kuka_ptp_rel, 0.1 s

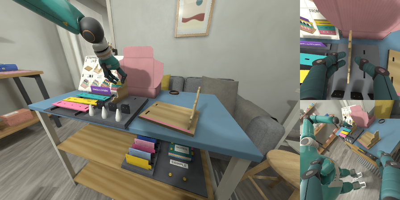R joints 70 62 -13 111 125 -82 96, 382 -94 412, -8 83 -55, 88 -20 -43, 126, tips 0 -75 146, 12 74 147, -12 74 147. L joints 80 114 -93 120 -124 48 -15, 417 554 137, 47 33 -82, 50 -86 -6, 20, tips 0 19 145, 12 -18 147, -12 -18 147. Torso joints 467. Base. Head 46 23. Camera 172 66 252, 64 66 -40, 72 -70 0

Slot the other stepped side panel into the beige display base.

L: PTP_REL {A1 -0.07, A2 0.01, A3 -0.09, A4 -0.04, A5 -0.10, A6 -0.14, A7 0.05}
L: GRIP(20.9)
